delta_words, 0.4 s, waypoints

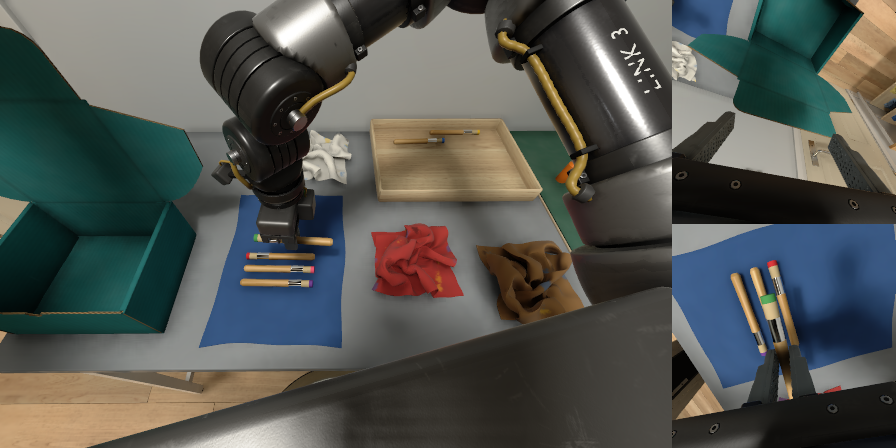R -76 412 258, 1 100 0, 7 0 100, 14. L -379 47 267, -22 91 36, -96 -13 -26, 110. Base. Head -14 55. Camera 513, 0 82 57, 100 0 0

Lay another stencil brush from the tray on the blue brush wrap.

R left 34 down 33 near 28 ccw 3 close 3 L right 0 B500500500
